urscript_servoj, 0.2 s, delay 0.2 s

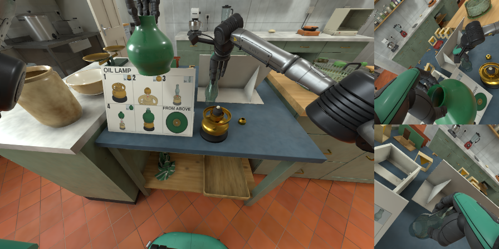R joints 97 13 -73 55 -125 76 -138, 702 -56 210, 0 0 -100, 100 -2 0, 31, tips 16 24 124, 22 69 125, 4 72 125, -12 65 122, -28 67 109. L joints 107 31 -47 74 74 -102 12, 569 159 432, 0 -1 -100, -89 45 0, 47, tips 16 -18 124, 20 -79 125, 5 -81 126, -13 -72 122, -27 -75 109. Torso joints 243. Base. Head 5 37. Camera 142 8 458, 71 7 -70, 9 -100 -1
servoj([1.6975, 0.2244, -1.2679, 0.9684, -2.1811, 1.3320, -2.4002]) # right
rq_move(172) # right
set_thumb([0.016, 0.024, 0.124]) # right
set_index([0.022, 0.069, 0.125]) # right
set_middle([0.004, 0.072, 0.125]) # right
set_ring([-0.012, 0.065, 0.122]) # right
set_little([-0.028, 0.067, 0.109]) # right
servoj([1.8683, 0.5396, -0.8262, 1.2847, 1.2992, -1.7742, 0.2018]) # left
rq_move(129) # left
set_thumb([0.016, -0.018, 0.124]) # left
set_index([0.020, -0.079, 0.125]) # left
set_middle([0.005, -0.081, 0.126]) # left
set_ring([-0.013, -0.072, 0.122]) # left
set_little([-0.027, -0.075, 0.109]) # left
set_torso([0.243])
set_base([0.000, 0.000, 0.0000])
set_head([0.0898, 0.6424])

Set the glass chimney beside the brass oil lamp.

servoj([1.6143, 0.2341, -1.3163, 0.9832, -2.2294, 1.2423, -2.3431]) # right
rq_move(212) # right
set_thumb([0.018, 0.050, 0.115]) # right
set_index([0.021, 0.054, 0.121]) # right
set_middle([0.004, 0.062, 0.122]) # right
servoj([1.8699, 0.5397, -0.8252, 1.2854, 1.3001, -1.7760, 0.2028]) # left
rq_move(170) # left
set_thumb([0.019, -0.058, 0.110]) # left
set_index([0.019, -0.054, 0.119]) # left
set_middle([0.006, -0.064, 0.121]) # left
set_ring([-0.012, -0.071, 0.121]) # left
set_base([0.000, 0.000, 0.0001])
